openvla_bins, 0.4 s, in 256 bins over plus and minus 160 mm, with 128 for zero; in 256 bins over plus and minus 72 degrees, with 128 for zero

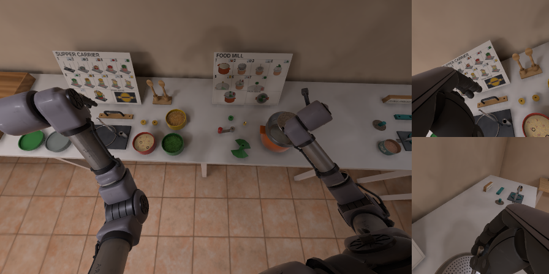R 415 -106 690, -7 -6 100, 99 -13 6, 0, tips 15 38 124, 21 53 124, 5 54 125, -12 42 57, -28 40 52. L -374 -61 539, 0 40 92, 35 86 -38, 96, tips 15 12 123, 26 -105 124, 5 -106 125, -16 -106 122, -40 -102 103. Base. Camera 880, 0 -40 -92

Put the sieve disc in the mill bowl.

127 131 134 128 128 128 0 128 128 127 128 129 129 128 128 128 128 128 128 128 128 128 128 128 128 128 128 128 255 128 128 128 128 128 128 128 128 128 128 128 128 128 128 128 128 128 128
